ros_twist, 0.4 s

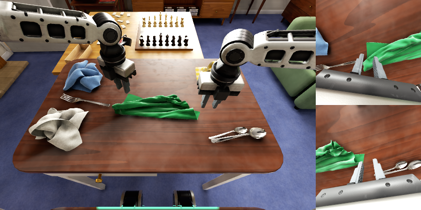R 397 -172 869, 0 0 -100, -5 -100 0, 27. L 469 126 872, 0 0 -100, -55 -84 1, 27. Base. Head 0 54. Camera 113 0 1260, 58 0 -81, 0 -100 0

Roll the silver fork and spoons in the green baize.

right_twist: {linear: {x: -0.005, y: 0.012, z: -0.054}, angular: {x: 0.00, y: 0.01, z: -0.52}}
right_gripper: {position: 0.027}
left_twist: {linear: {x: 0.013, y: -0.038, z: -0.060}, angular: {x: 0.00, y: 0.00, z: 0.29}}
left_gripper: {position: 0.027}
cmd_vel: {linear: {x: 0.000, y: 0.000}, angular: {z: 0.000}}
head: {pan: 0.00, tilt: 0.00}
